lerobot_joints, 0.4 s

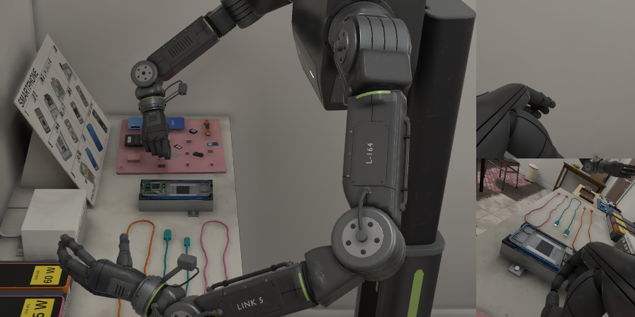R joints 30 61 -64 74 118 -64 -91, 361 -336 63, -24 7 -97, 13 99 4, 0, tips 14 29 90, 16 46 92, 6 36 58, -8 35 51, -18 34 47. L joints 6 48 -31 78 19 47 114, 511 270 249, 30 -94 17, -91 -34 -23, 81, tips 13 10 103, 18 -89 104, 3 -89 105, -11 -90 102, -24 -88 86. Torso joints 880. Base. Camera 450 1328 971, -13 -87 -48, -99 14 3
{"right_j1.pos": 29.9, "right_j2.pos": 61.5, "right_j3.pos": -64.2, "right_j4.pos": 74.2, "right_j5.pos": 118.4, "right_j6.pos": -63.8, "right_j7.pos": -91.1, "right_grip.pos": 0, "right_thumb_x.pos": 14.4, "right_thumb_y.pos": 28.7, "right_thumb_z.pos": 90.2, "right_index_x.pos": 15.5, "right_index_y.pos": 45.6, "right_index_z.pos": 92.1, "right_middle_x.pos": 5.8, "right_middle_y.pos": 36.5, "right_middle_z.pos": 58.0, "right_ring_x.pos": -8.1, "right_ring_y.pos": 34.6, "right_ring_z.pos": 51.2, "right_little_x.pos": -17.7, "right_little_y.pos": 33.5, "right_little_z.pos": 47.0, "left_j1.pos": 5.7, "left_j2.pos": 48.4, "left_j3.pos": -31.1, "left_j4.pos": 78.1, "left_j5.pos": 19.0, "left_j6.pos": 47.1, "left_j7.pos": 114.1, "left_grip.pos": 100, "left_thumb_x.pos": 12.6, "left_thumb_y.pos": 10.3, "left_thumb_z.pos": 103.3, "left_index_x.pos": 17.8, "left_index_y.pos": -89.0, "left_index_z.pos": 104.3, "left_middle_x.pos": 3.3, "left_middle_y.pos": -89.5, "left_middle_z.pos": 105.3, "left_ring_x.pos": -10.6, "left_ring_y.pos": -90.1, "left_ring_z.pos": 102.1, "left_little_x.pos": -23.6, "left_little_y.pos": -87.9, "left_little_z.pos": 85.7, "t1.pos": 879.8, "forward.pos": 0.0, "left.pos": 0.0, "turn_left.pos": 0.0}

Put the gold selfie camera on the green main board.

{"right_j1.pos": 36.1, "right_j2.pos": 50.5, "right_j3.pos": -66.5, "right_j4.pos": 73.1, "right_j5.pos": 110.6, "right_j6.pos": -62.3, "right_j7.pos": -80.5, "right_grip.pos": 0, "right_thumb_x.pos": 14.7, "right_thumb_y.pos": 30.7, "right_thumb_z.pos": 89.2, "right_index_x.pos": 15.6, "right_index_y.pos": 43.0, "right_index_z.pos": 90.7, "right_middle_x.pos": 5.7, "right_middle_y.pos": 36.4, "right_middle_z.pos": 58.3, "right_ring_x.pos": -8.2, "right_ring_y.pos": 34.7, "right_ring_z.pos": 50.9, "right_little_x.pos": -17.4, "right_little_y.pos": 33.6, "right_little_z.pos": 47.1, "left_j1.pos": 5.7, "left_j2.pos": 48.4, "left_j3.pos": -31.1, "left_j4.pos": 78.1, "left_j5.pos": 18.9, "left_j6.pos": 47.1, "left_j7.pos": 114.1, "left_grip.pos": 100, "left_thumb_x.pos": 12.6, "left_thumb_y.pos": 10.3, "left_thumb_z.pos": 103.3, "left_index_x.pos": 17.8, "left_index_y.pos": -89.0, "left_index_z.pos": 104.3, "left_middle_x.pos": 3.3, "left_middle_y.pos": -89.5, "left_middle_z.pos": 105.3, "left_ring_x.pos": -10.6, "left_ring_y.pos": -90.1, "left_ring_z.pos": 102.1, "left_little_x.pos": -23.6, "left_little_y.pos": -87.9, "left_little_z.pos": 85.8, "t1.pos": 880.1, "forward.pos": -0.1, "left.pos": -0.1, "turn_left.pos": 0.0}
